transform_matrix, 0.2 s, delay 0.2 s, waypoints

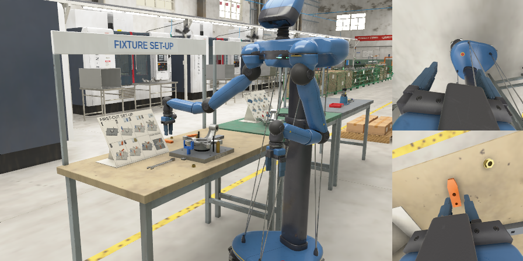R 432 -708 914, 0 0 -100, -93 -35 0, 32. L 235 226 873, 0 0 -100, 0 -100 0, 94. Base. Camera 1337 1572 1432, -43 -88 -20, -90 44 -1
right matrix: 0.355 -0.935 -0.002 0.432 -0.935 -0.355 0.000 -0.708 0.000 0.002 -1.000 0.914; gripper: 0.032
left matrix: 1.000 0.001 0.000 0.235 0.001 -1.000 0.001 0.226 0.000 -0.001 -1.000 0.873; gripper: 0.094
base: 0.000 0.000 0.000

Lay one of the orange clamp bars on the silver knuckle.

right matrix: 0.357 -0.934 -0.003 0.442 -0.934 -0.357 0.001 -0.705 -0.001 0.002 -1.000 0.891; gripper: 0.046
left matrix: 1.000 0.000 0.000 0.234 0.000 -1.000 0.000 0.226 0.000 0.000 -1.000 0.873
